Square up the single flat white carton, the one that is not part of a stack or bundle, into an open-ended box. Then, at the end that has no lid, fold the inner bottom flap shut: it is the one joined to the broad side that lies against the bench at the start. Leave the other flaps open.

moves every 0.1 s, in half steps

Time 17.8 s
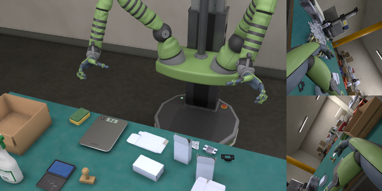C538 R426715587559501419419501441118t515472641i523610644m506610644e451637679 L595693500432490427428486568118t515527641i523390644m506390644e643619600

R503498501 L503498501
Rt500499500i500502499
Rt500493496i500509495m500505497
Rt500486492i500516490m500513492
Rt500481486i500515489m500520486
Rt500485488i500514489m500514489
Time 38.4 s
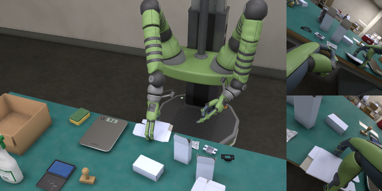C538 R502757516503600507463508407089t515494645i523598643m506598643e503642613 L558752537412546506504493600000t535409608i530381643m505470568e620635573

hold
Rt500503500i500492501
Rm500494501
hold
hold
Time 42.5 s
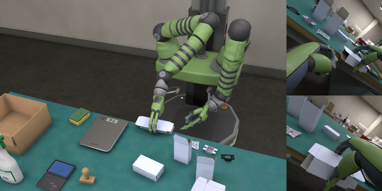C538 R504759523489595472465470411083t515491645i523589644m506591644e578666616 L537763538406534505503495600000t535409608i530381643m505470568e602653561

Rt501509501m500496500
Ri500496500 L496500502
Rt500504499m500497500
Ri500496500
Rm500498499
hold
L493502503
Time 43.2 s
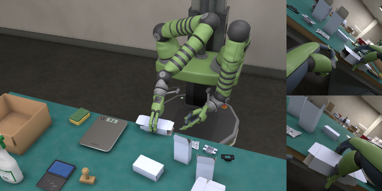C538 R504759523489595472465470411076t515496646i523586644m506587643e579667616 L537763538406534505504495600000t535409608i530381643m505470568e601653561

Rt500505501 L481506506
L466510508
L457512507
L458508505
L465502504e474506506
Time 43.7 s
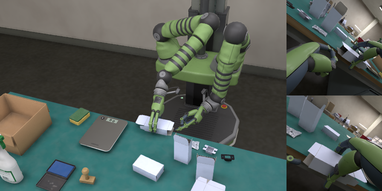C538 R504759523489595472465470411076t515496646i523586644m506588643e579667616 L530766539406534505504495600000t535409608i530381643m505470568e597656561

L477492503e483496511
L488484503
L496478502
L498476501
L497476499
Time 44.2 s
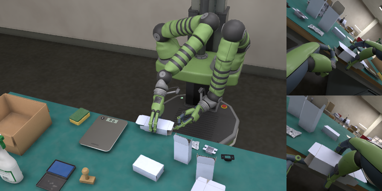C538 R504759523489595472465470411076t515496646i523586644m506588643e579666616 L527763539406534505503495600000t535409608i530381643m505470568e596653563

L495476498
L490480496
L484486498
L483492501
L484494503
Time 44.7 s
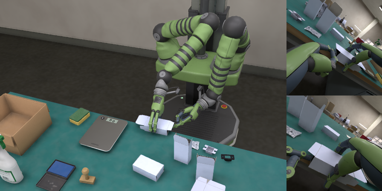C538 R504759523489595472465470411076t515497646i523586644m506588643e579666616 L525760538406534505503495600000t535409608i529381643m505470568e596651565

L488496503
hold
hold
hold
L506496500
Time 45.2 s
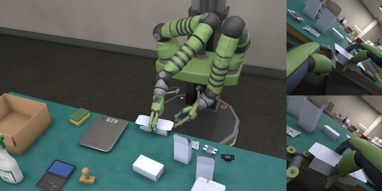C538 R504759523489595472465470411076t515497646i523587644m506588643e579666616 L524759538406534504503495600000t535409608i529381643m505470568e596650565

Rt502505501i499495499 L518496497
R499498498 L534496492
R496498495 L545496489
R493500490 L553492493e531488496
R492500486 L557488496501500497500
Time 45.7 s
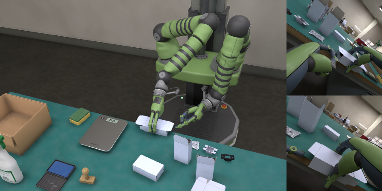C538 R504759522489595472465470411076t516497646i522587643m506588643e578667616 L532758536406534505503495600000t535409608i530381643m505470568e601649564

R490500482t499506501 L560484503501500493500
R490500482 L564478508501500491500
R494500485 L566476513502500488500
R495500489 L565474516501500487500
L561474516501500487500
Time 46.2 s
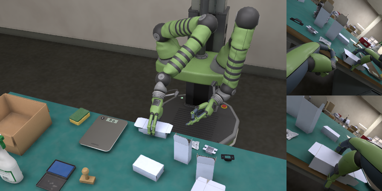C538 R502759518489595472465470411076t515497645i522587643m506588643e576667613 L546755538409541505503494600000t535409608i530381643m505470568e610642568

L555476516501502487500
R498500501 L542480513500500489500
L529486512501500493500
L516492506500500496500
hold
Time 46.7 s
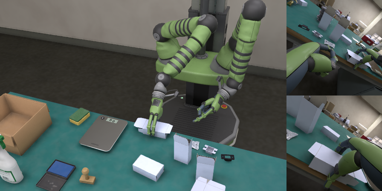C538 R502759518489595472465470411076t515497645i522587643m506588643e575667613 L554752540411546505502494600000t535409608i530381643m505470568e618635573

hold
L499498503
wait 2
Rt500503501i500497500m500499500
R499500503t500499500i500499500m500499500
Ri500501500m500501500
Rt500498502i500502500m500502500
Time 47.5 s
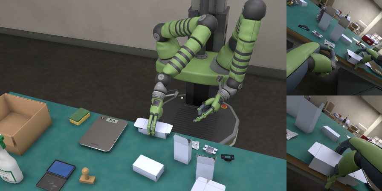C538 R502759518489595472465470411078t515495645i523588643m506589643e576667613 L554752540412546505503494600000t535409608i530381643m505470568e618635573

Rt501502501i500503500m500503500
Rt500499499i500503500m500503500
Rt500496498i500506500m500505500
Rt499493500
Rt500493500
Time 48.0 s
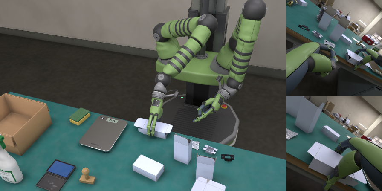C538 R502759518489595472465470411088t515491646i523594643m506594643e575667613 L554752540412546505503494600000t535409608i530381643m505470568e618635573

hold
R499492503t500495498i500503500m500503500
R498478501498500501500t500496497
R497464499494500502500t500494497i500504500m500504500
R498456494493500503500
